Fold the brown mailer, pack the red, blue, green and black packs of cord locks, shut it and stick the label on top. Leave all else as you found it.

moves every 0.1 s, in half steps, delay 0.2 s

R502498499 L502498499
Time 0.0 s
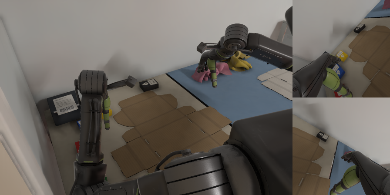C536 R560615440501600499474501597096t515488623i521606624m504606625r487607622l472604602e638591406 L466624398501600500525500403096t515512623i521394624m504394625r487393622l472396602e467631325

hold
L501496502 B499499502
R502498499500502500500 L500496506500502500500 B499497504
R504498501 L500496508 B498496505
R505498503500502500500 L502498512500502500500 B497494506
R504498505500504500500 L498498515500504500500 B496493508
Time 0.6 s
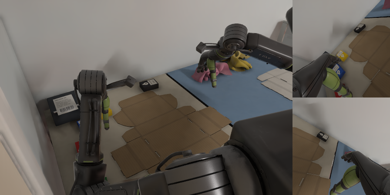C536 R560615440501600499474501597096t515488623i521606624m504606625r487607622l472604602e638591406 L466624398501600500525499403096t515512623i521394624m504394625r487393622l472396602e468631325

R503496503501504502500 L498496515501504502500 B496492510
R504498505501504502500 L498496520501504502500 B496491511
R504498507500506500500 L496498522500506500500 B496490512
R504498507500506500500 L496498526500506500500 B495489514
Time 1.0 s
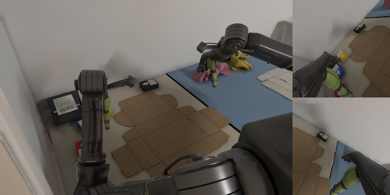C536 R560614440500600499474501597096t515488623i521606624m504606625r487607622l472604602e638591407 L466624398501600500525499403096t515512623i521394624m504394625r487393622l472396602e470630324

R504498507500506500500 L496498526502506499500 B494488515
R504498507500506500500 L494496529502506499500 B494487516
R505498509500506500500 L494496529500506500500 B493487517
R505498511500506500500 L495498533501506502500 B493486517
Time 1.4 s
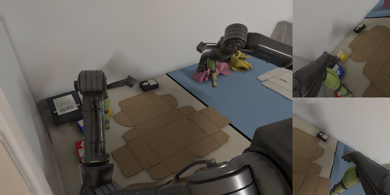C536 R560615440501600499475501597096t515488623i521606624m504606625r487607622l472604602e639591409 L466624399501600500525500403096t515512623i521394624m504394625r487393622l472396602e475628322

R505498509500508500500 L495498533501508502500 B493485518
R505496509501508502500 L494496533500508500500 B493485518
R505498511500508500500 L494496535500508500500 B493485519
R505498509502508499500 L494496533502506499500 B493485519
